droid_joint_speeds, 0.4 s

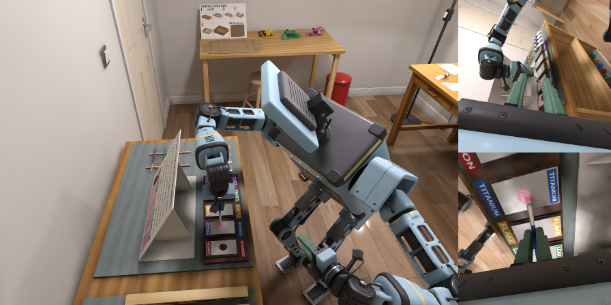R joints 142 21 -101 95 -73 95 11, 505 -99 93, -9 -16 -98, 87 -49 0, 8. L joints 70 72 -24 114 -29 71 -149, 417 231 192, -13 -97 -21, -12 22 -97, 28. Torso joints 259. Base. Camera 887 565 972, -42 -65 -63, -83 55 -1

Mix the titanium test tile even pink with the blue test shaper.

[-0.01, -0.08, 0.02, -0.04, 0.01, 0.00, 0.05, 0.95, 0.00, 0.00, 0.00, 0.00, 0.00, 0.00, 0.00, 0.74, 0.000, 0.000, 0.000, 0.000]
